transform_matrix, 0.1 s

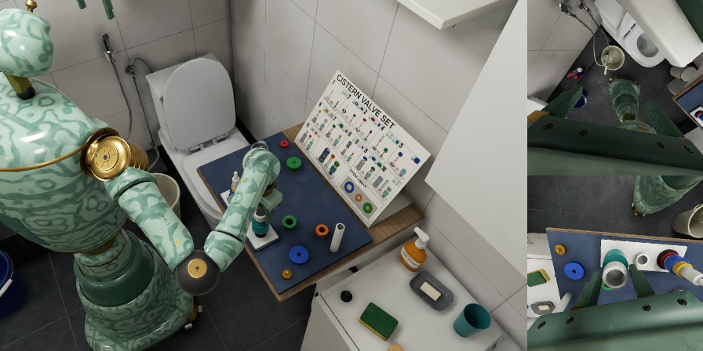R 222 -513 138, 0 0 -100, 20 98 0, 49. L 478 246 392, 0 0 -100, 0 -100 0, 110. Base. Camera -319 -826 1115, 53 30 -79, 50 -87 1
right matrix: -0.980 0.199 -0.004 0.222 0.199 0.980 0.001 -0.513 0.005 0.000 -1.000 0.138; gripper: 0.049
left matrix: 1.000 0.001 0.003 0.478 0.001 -1.000 -0.002 0.246 0.003 0.002 -1.000 0.392; gripper: 0.110
base: 0.000 0.000 0.000

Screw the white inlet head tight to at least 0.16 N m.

right matrix: -0.970 -0.242 -0.005 0.222 -0.242 0.970 -0.001 -0.513 0.005 0.001 -1.000 0.139
